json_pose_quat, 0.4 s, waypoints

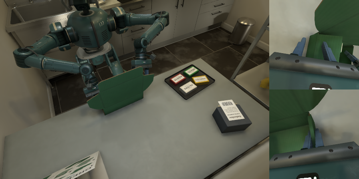R 570 -143 847, 57 0 -82, 0 -100 0, 9. L 569 120 903, 57 -27 -77, 1 -94 34, 49. Base. Camera 1105 -164 1542, -60 26 -76, 45 89 -5
{"right": {"position": [0.570, -0.143, 0.847], "rotation": [0.000, -0.954, -0.001, -0.301], "gripper": 0.009}, "left": {"position": [0.569, 0.120, 0.903], "rotation": [0.162, 0.940, 0.057, 0.295], "gripper": 0.049}, "base": [0.000, 0.000, 0.000]}

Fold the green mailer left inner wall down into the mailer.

{"right": {"position": [0.570, -0.144, 0.843], "rotation": [-0.002, -0.955, -0.001, -0.296], "gripper": 0.000}, "left": {"position": [0.570, 0.090, 0.881], "rotation": [0.077, 0.951, 0.024, 0.299], "gripper": 0.050}}
